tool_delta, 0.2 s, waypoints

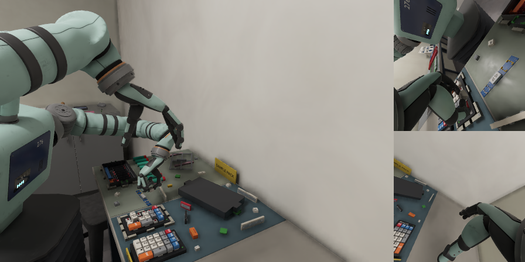R -82 158 426, 0 100 0, 100 0 9, 81, tips 13 -10 103, 18 89 104, 3 90 105. L -141 436 697, 20 95 -22, 76 -1 66, 6, tips 15 -25 90, 16 -50 91, 6 -37 54. Base. Camera 1297, 1 30 95, 100 -2 0

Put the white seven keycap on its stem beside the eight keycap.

R500500500500500500500 L477466507505500515494t501497498i501503498m500500500 B499500500
